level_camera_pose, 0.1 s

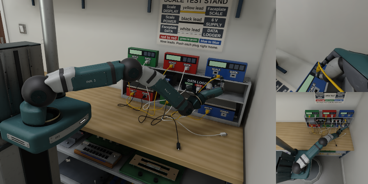R 424 290 972, 37 -57 74, 87 -7 -49, 5, tips 13 31 124, 16 57 125, 6 45 62. Base. Camera 584, 2 37 93, 100 -5 0
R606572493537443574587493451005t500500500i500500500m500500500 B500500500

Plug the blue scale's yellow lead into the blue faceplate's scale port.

R610574500536444575588493453000t504516496i502486495
